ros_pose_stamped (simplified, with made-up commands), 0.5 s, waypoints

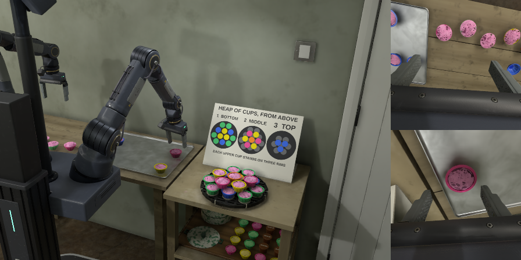R 513 -333 832, 16 -5 -99, 29 96 -1, 78. L 411 252 1031, 0 0 -100, 0 100 0, 110. Base. Camera -1057 -903 1644, 87 27 -41, 30 -95 2
right_pose: {position: {x: 0.5134, y: -0.3333, z: 0.8321}, orientation: {x: 0.144, y: 0.986, z: -0.015, w: 0.084}}
right_gripper: {position: 0.0779}
left_pose: {position: {x: 0.4106, y: 0.2516, z: 1.0310}, orientation: {x: 0.000, y: -1.000, z: 0.000, w: 0.001}}
left_gripper: {position: 0.1100}
base: {forward: 0.0000, left: 0.0000, turn_left: 0.000}

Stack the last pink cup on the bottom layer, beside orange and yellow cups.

right_pose: {position: {x: 0.5186, y: -0.3237, z: 0.8199}, orientation: {x: 0.139, y: 0.986, z: -0.011, w: 0.086}}
left_pose: {position: {x: 0.4106, y: 0.2516, z: 1.0309}, orientation: {x: 0.000, y: -1.000, z: 0.000, w: 0.000}}
